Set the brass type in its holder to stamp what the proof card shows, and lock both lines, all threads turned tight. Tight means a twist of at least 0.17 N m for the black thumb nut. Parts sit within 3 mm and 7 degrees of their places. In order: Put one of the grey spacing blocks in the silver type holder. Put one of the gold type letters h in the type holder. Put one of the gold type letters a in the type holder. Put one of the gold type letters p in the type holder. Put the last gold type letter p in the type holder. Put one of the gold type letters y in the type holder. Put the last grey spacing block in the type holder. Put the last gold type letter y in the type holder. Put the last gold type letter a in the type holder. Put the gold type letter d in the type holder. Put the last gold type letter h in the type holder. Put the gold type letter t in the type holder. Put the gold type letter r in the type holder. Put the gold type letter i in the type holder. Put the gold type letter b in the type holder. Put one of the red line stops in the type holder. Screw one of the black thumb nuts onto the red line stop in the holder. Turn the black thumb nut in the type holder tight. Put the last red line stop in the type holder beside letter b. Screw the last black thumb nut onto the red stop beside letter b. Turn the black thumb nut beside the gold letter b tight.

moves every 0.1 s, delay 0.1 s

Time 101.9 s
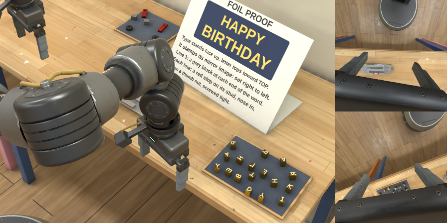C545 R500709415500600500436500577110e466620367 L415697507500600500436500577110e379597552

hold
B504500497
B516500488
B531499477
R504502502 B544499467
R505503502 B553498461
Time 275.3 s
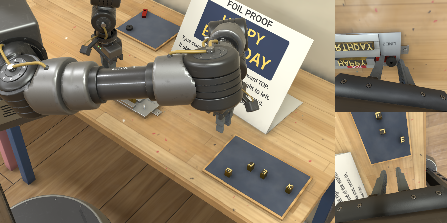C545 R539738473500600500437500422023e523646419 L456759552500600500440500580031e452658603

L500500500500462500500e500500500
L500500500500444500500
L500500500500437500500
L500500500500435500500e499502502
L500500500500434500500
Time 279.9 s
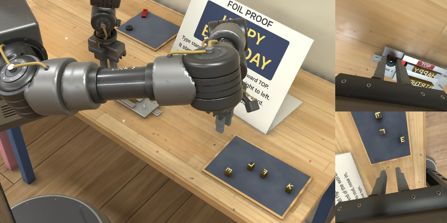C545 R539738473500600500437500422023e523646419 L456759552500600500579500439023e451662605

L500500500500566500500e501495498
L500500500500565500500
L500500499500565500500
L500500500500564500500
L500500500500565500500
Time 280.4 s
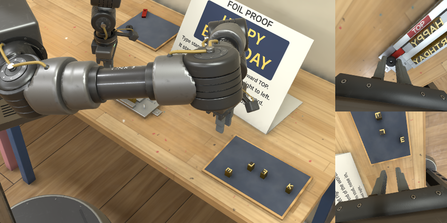C545 R539738473500600500437500422023e523646419 L456759552500600500480500402023e451660604

L500500500500565500500e501495497
L500500500500565500500
L500500500500565500500
L500500500500565500500
L500500500500565500500
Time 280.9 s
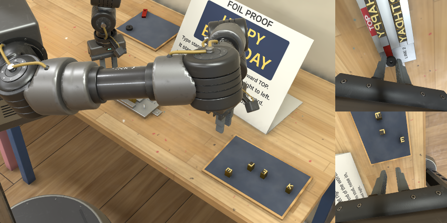C545 R539738473500600500437500422023e523646419 L456759552500600500403500475023e451659604

L500500500500565500500e501495498
L500500500500564500500
L500500500500561500500
L500500500500540500500
L500500500500518500500
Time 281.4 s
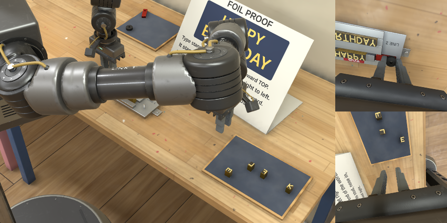C545 R539738473500600500437500422023e523646419 L456759552500600500431500572023e452658603

hold
hold
L500500500500500500510
L500500500500500500508
hold
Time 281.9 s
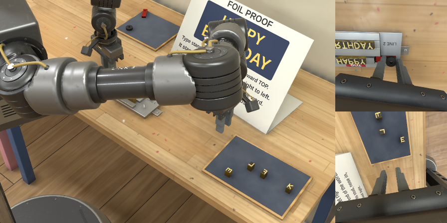C545 R539738473500600500437500422023e523646419 L456759552500600500437500577032e452658603

hold
L500499500500496500500
L500499500500475500500
L500500500500452500500e500499500
L499500500500439500500
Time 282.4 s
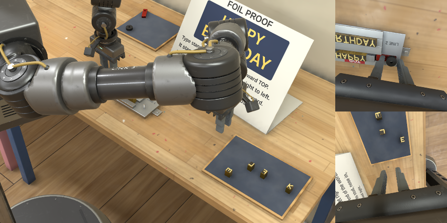C545 R539738473500600500437500422023e523646419 L456759552500600500422500562031e452658603

L500500500500435500500
L500500500500434500500
L500500500501435500500
L499500500501435500500e501501499
L500500500500436500500
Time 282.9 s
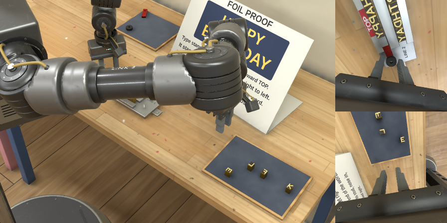C545 R539738473500600500437500422023e523646419 L456759552499600500409500459031e451659604

L500500500500435499500
L500500500500435500500
L499500500500435500500e500501500
L500500500500434500500
L500500500501435500500
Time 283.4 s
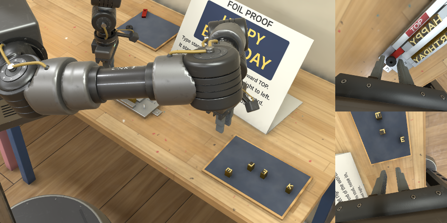C545 R539738473500600500437500422023e523646419 L456759552500600500496500400031e451661605

L500500499500435500500
L500500500500434500500e500502499
L499500500500435500500
L500499500500435500500
L500500500500435500500
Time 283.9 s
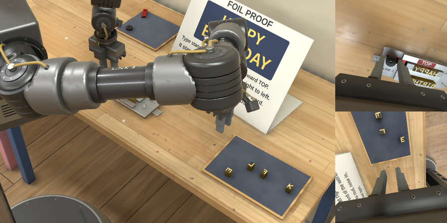C545 R539738473500600500437500422023e523646419 L456759551500600500588500452031e451662605

L500500500500435500500e500502499
L500500500501435500500
L500500500500435500500
L500500500500435500500
L499500501500435500500e499501501
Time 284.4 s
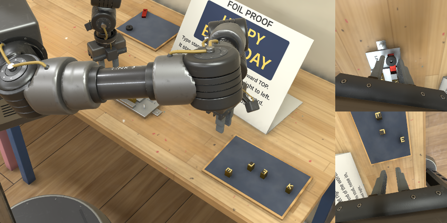C545 R539738473500600500437500422023e523646419 L456759551500600500582500558031e451663605

L500500500500439500500
L500500500500459500500
L500499499500482500500
hold
hold
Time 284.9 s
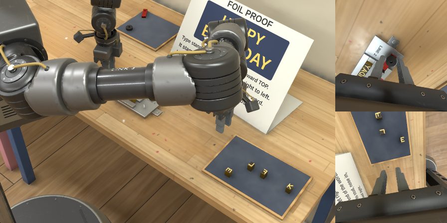C545 R539738473500600500437500422023e523646419 L456759551500600500526500597031e451664606

hold
L500500500500500500469
hold
hold
hold
L499500500500514500500
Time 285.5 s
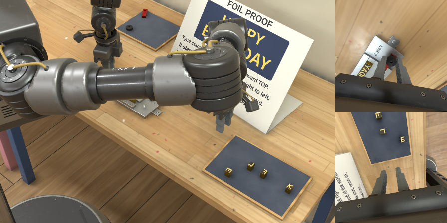C545 R539738473500600500437500422023e523646419 L456759552500600500526500597024e451664606

L499500500500537500500
L499500500500556500500e500497501
L500500500500564500500
L500500500500565501500
L500500500500565501500e501497498
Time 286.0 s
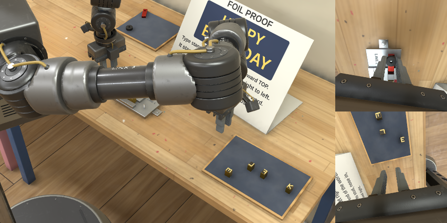C545 R539738473500600500437500422023e523646419 L456759552500600500585500553024e451663606

L500500500500564501500
L500500500500565500500
L500500500500565500500e501495498
L500500500500566500500
L500500500500566500500
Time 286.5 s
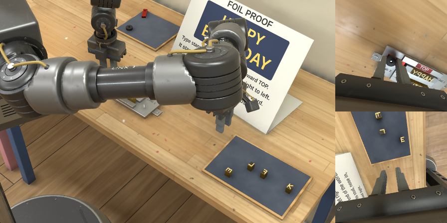C545 R539738473500600500437500422023e523646419 L456759552500600500585500447024e451662605

L500500500500564500500
L500500500500565500500e501496497
L500500500500566500500
L500500500500565500500
L500500500500565500500
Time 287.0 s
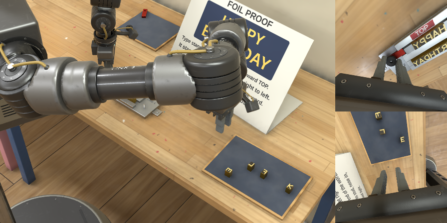C545 R539738473500600500437500422023e523646419 L456759552500600500491500400024e451660604

L500500500500564500500e501497497
L500500499500565500500
L500500499500565500500
L500500499500565500500e501497498
L500500499500565500500
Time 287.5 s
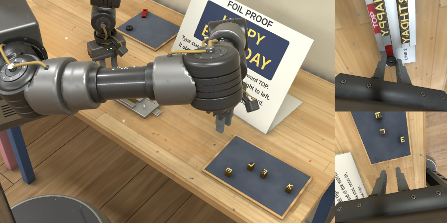C545 R539738473500600500437500422023e523646419 L456759552500600500407500464024e451660604

L500500499500565500500
L500500499500565501500e501497498
L500500499500565501500
L500500499500552500500
L500500499500528500500
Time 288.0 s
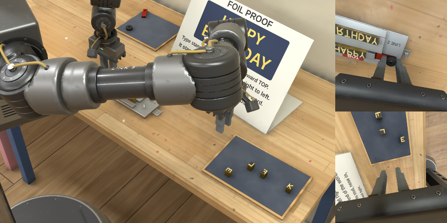C545 R539738473500600500437500422023e523646419 L456759552500600500426500567024e452658603

hold
hold
hold
L500500499500499500510
L500500499500499500507
hold
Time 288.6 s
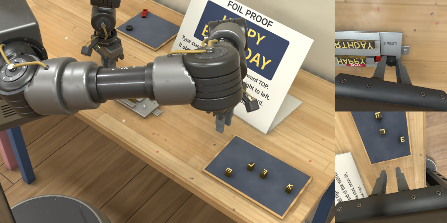C545 R539738473500600500437500422023e523646419 L456759552500600500436500577026e452658603

hold
L499500501500487500500
L499500501500463500500e500499500
L499500500500444500500
L500500500500437500500
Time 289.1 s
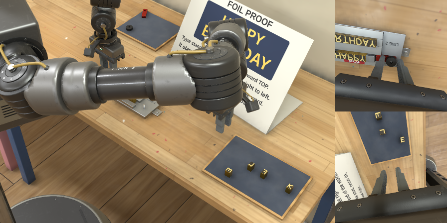C545 R539738473500600500437500422023e523646419 L456759552500600500421500562031e452658603

L500500500500436500500
L500500500500436500500e500501500
L500500500500436500500
L500500500500434500500
L500500500500435500500
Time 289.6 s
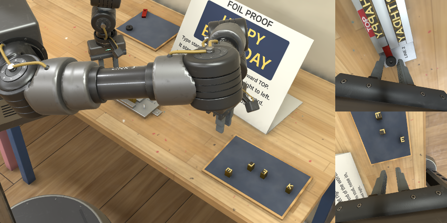C545 R539738473500600500437500422023e523646419 L456759552500600500409500459031e452659604

L500500500500435500500e500501500
L500500500500436500500
L500499500500436500500
L499500500500435500500
L499500500500435500500
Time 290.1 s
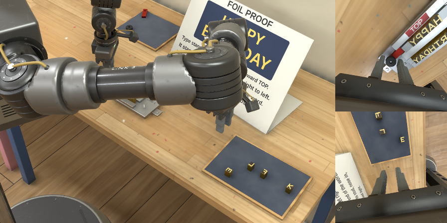C545 R539738473500600500437500422023e523646419 L456759552500600500496500400031e451661604

L499500500500435500500e500501500
L500500500501435500500
L501500500501435500500
L500500500500435500500
L500499500500435500500e499501502
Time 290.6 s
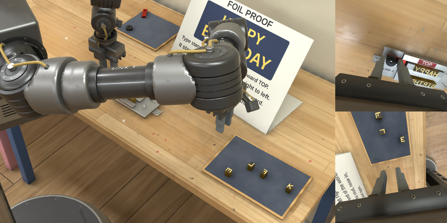C545 R539738473500600500437500422023e523646419 L456759551500600500588500452031e451662605

L500500500500435500500
L500500500500435500500
L500500500500435500500e499502502
L499500500500435500500
L500500500500435500500
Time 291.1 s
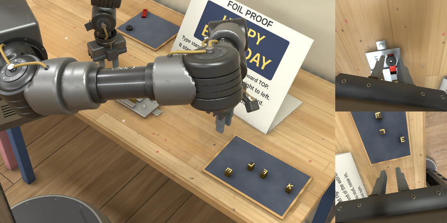C545 R539738473500600500437500422023e523646419 L456759552500600500582500557031e451664606

L499500500500448500500
L500500500500472500500
hold
L500500500500499500500
hold
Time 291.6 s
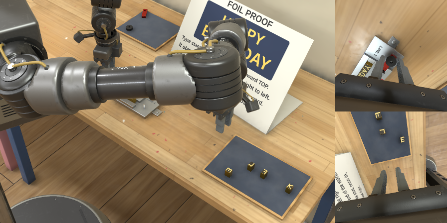C545 R539738473500600500437500422023e523646419 L456759552500600500527500596031e450665606

hold
L500500500500500500469
hold
hold
hold
L500500500500504500500
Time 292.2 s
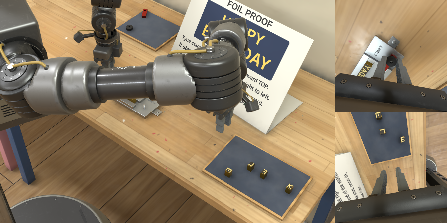C545 R539738473500600500437500422023e523646419 L456759552500600500526500597024e450665606

L500500500500525500500e501496498
L500500500500548500500
L500500500500562500500
L500500500500564500500
L500500500500564500500e501494499
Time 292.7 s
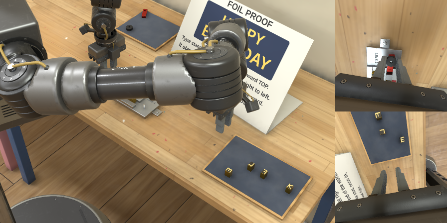C545 R539738473500600500437500422023e523646419 L456759552500600500579500561024e451664606

L500500500500565500500
L500500500500566500500
L500500500500565500500
L500500500500564500500
L500500500500565500500e501496498
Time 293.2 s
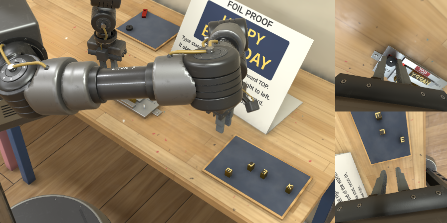C545 R539738473500600500437500422023e523646419 L456759552500600500590500457024e451663605

L500500500500565500500
L500500500500566500500
L500500500500565500500
L500500500500565500500e501495498
L500500500500565500500
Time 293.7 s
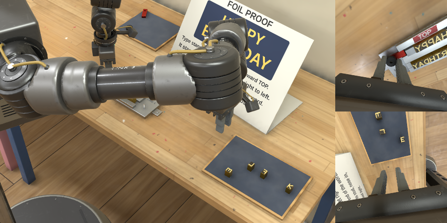C545 R539738473500600500437500422023e523646419 L456759552500600500502500400024e451662605

L500500500500565500500
L500500500500565500500
L500500500500565500500e501496498
L500500499500564500500
L500500499500565500500
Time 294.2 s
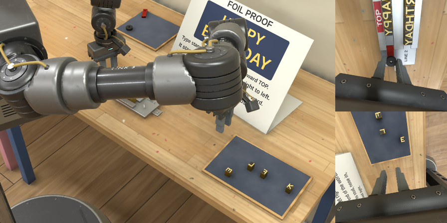C545 R539738473500600500437500422023e523646419 L456759552500600500411500454024e451660604

L500500499500565500500
L500500499500565500500e502495496
L500500499500565500500
L500500499500562500500
L500500499500541500500
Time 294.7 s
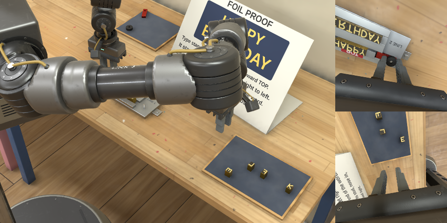C545 R539738473500600500437500422023e523646419 L456759552500600500419500559024e452658603

hold
L500500500500503500500
hold
hold
L500500500500500500510
L500500499500500500507
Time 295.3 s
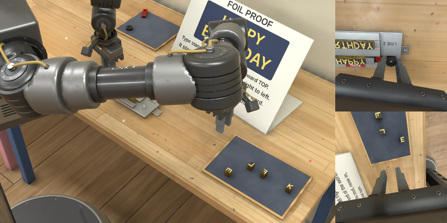C545 R539738473500600500437500422023e523646419 L456759552500600500436500577024e452658603

hold
hold
L499499501500486500500
L499500501500463500500
L500500500500444500500e500500500
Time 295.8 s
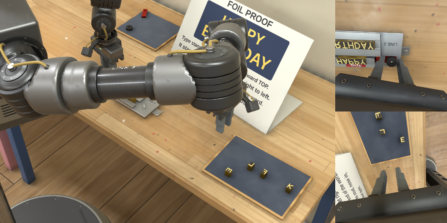C545 R539738473500600500437500422023e523646419 L456759551500600500432500574031e452658603

L500500500500437500500
L500499500500435500500
L499500500500435500500
L500500500500434500500
L500500500500435500500e500501500
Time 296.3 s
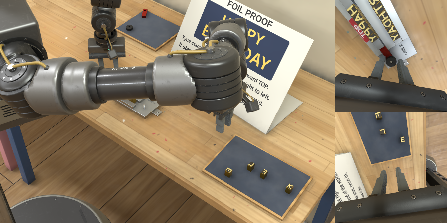C545 R539738473500600500437500422023e523646419 L456759551500600500402500480031e452659604

L500500500500435500500
L500500500501436500500
L500500500500435500500
L500500500500435500500e500501499
L499500500500435500500
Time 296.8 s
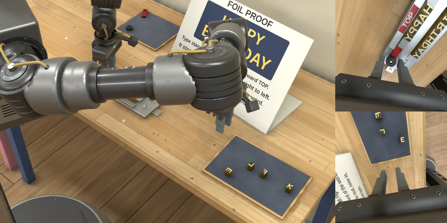C545 R539738473500600500437500422023e523646419 L456759552500600500474500403031e451661604

L500500500501435500500
L500500500500435500500
L500500500500434500500
L499500501500434500500e499501501
L500500500501435500500
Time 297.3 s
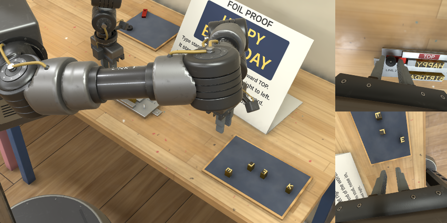C545 R539738473500600500437500422023e523646419 L456759552500600500575500434031e451663605

L500499499501436500500
L500499499500435500500
L500500500500435500500e499502502
L500501501500435500500
L500500501500435500500
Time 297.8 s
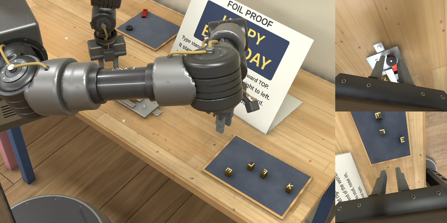C545 R539738473500600500437500422023e523646419 L456759551500600500592500538031e451664606

L499500500500435500500
L500500499500448500500e500500501
L500500499500472500500
hold
hold
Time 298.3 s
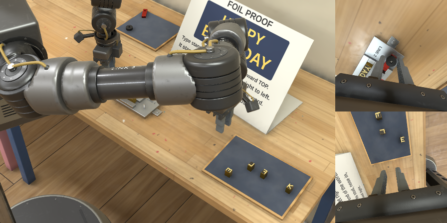C545 R539738473500600500437500422023e523646419 L456759552500600500527500596031e451664606

hold
L500500500500501500469
hold
hold
hold
hold
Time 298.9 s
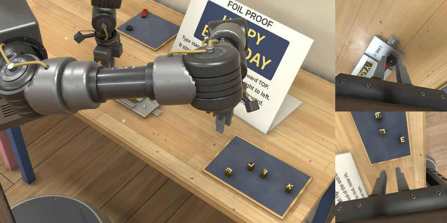C545 R539738473500600500437500422023e523646419 L456759552500600500527500596024e451664606

hold
L499499500500513500500
L499500500500536500500
L499500500500556500500
L499500500500564500500
L499500500500565500500e501496498
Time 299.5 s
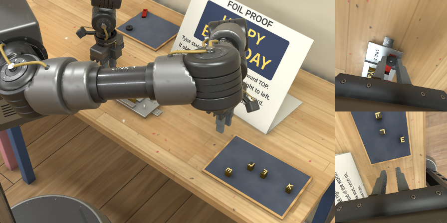C545 R539738473500600500437500422023e523646419 L456760552500600500563500577024e451664606

L500500500500565500500
L500500500500565500500
L500499500500565500500e500496500
L500499500500565500500
L500499500500565500500
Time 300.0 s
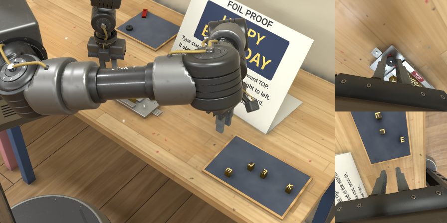C545 R539738473500600500437500422023e523646419 L456760551500600500597500478024e451663605

L500499500500565500500e501495498
L500499500500564500500
L500499500500565500500
L500499500500565500500
L500499500500565500500e501495497
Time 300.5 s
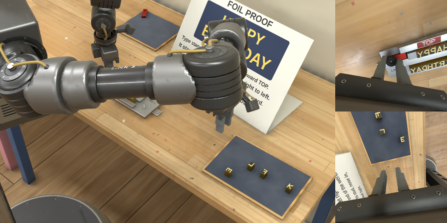C545 R539738473500600500437500422023e523646419 L456760552500600500524500403024e451662605

L500499500500564500500
L500499500500565500500
L500499499500564500500
L500499499500565500500e502495496
L500499499500565500500
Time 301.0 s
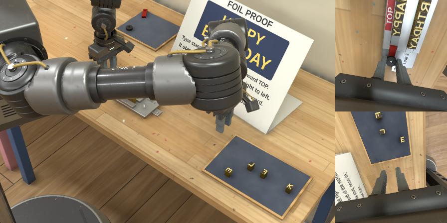C545 R539738473500600500437500422023e523646419 L456760552500600500424500435024e451660604

L500499499500566500500
L500499499500565500500
L500500500500566500500e501495498
L500500501500566500500
L500500501500553500500
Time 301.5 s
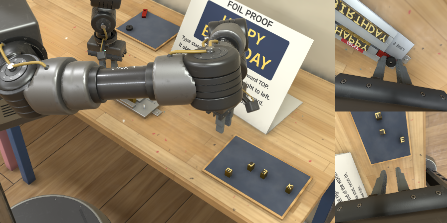C545 R539738473500600500437500422023e523646419 L456760551500600500408500539025e452659603

L500500500500529500500
hold
hold
hold
L500500500500500500511
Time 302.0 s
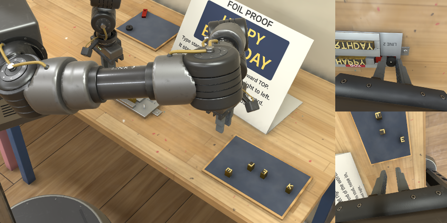C545 R539738473500600500437500422023e523646419 L456760552500600500436500577024e452658603

hold
hold
hold
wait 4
L500490500
L500480501500499500500
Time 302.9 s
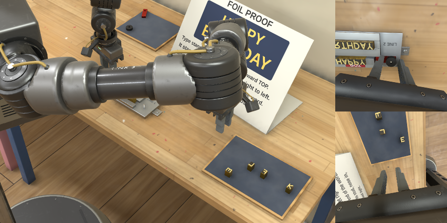C545 R539738473500600500437500422023e523646419 L456760552500600500436500577035e452658603

L501474505500495500500
L502476510500488500491
L506484520500475500500
L509492530500464500500e480490524
L510496538500455500500
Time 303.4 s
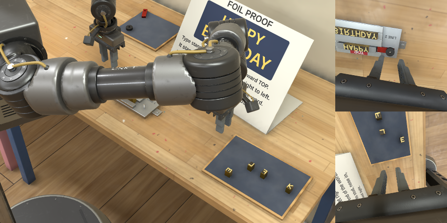C545 R539738473500600500437500422023e523646419 L457750555500600500424500565029e448649607

L511497542500451500500
L511497544500448500500
L511498543500449500500
L511498543500449500500e476501521
L512499542500449500500e478500518
